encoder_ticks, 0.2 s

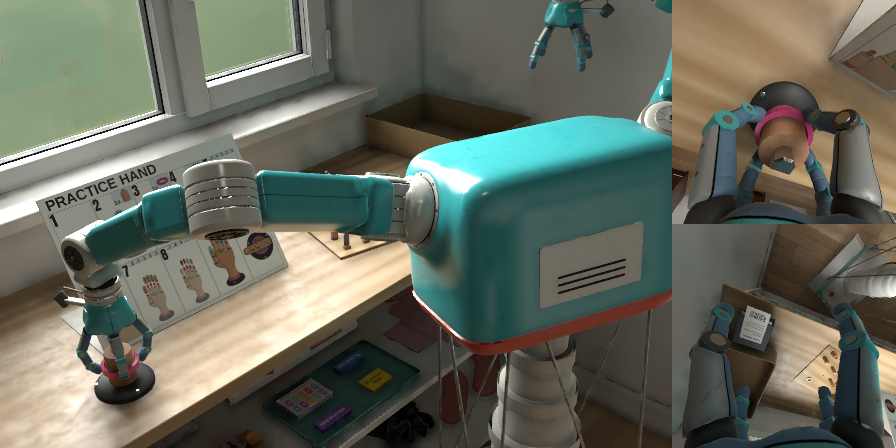R joints 129 78 -92 92 -57 105 132, 437 -324 328, 0 0 -100, 0 100 0, 126, tips 0 -73 123, 72 0 123, 0 72 123, -72 0 123. L joints 75 136 -108 95 -64 62 -33, 145 721 50, 0 0 -100, 100 6 0, 55, tips 0 34 123, 34 0 123, 0 -34 123, -34 0 123. Torso joints 298. Base. Camera -936 692 797, 84 -28 -46, -35 -93 -7
3515,2936,1000,3092,1394,3246,3546,126,0,-73,123,72,0,123,0,72,123,-72,0,123,2897,3594,819,3123,1321,2756,1675,55,0,34,123,34,0,123,0,-34,123,-34,0,123,298,0,0,2048

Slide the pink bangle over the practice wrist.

3516,2936,1000,3091,1394,3248,3546,126,0,-73,123,72,0,123,0,72,123,-72,0,123,2915,3584,784,3121,1314,2734,1677,41,0,16,117,8,0,113,0,-8,113,-8,0,113,297,0,0,2048
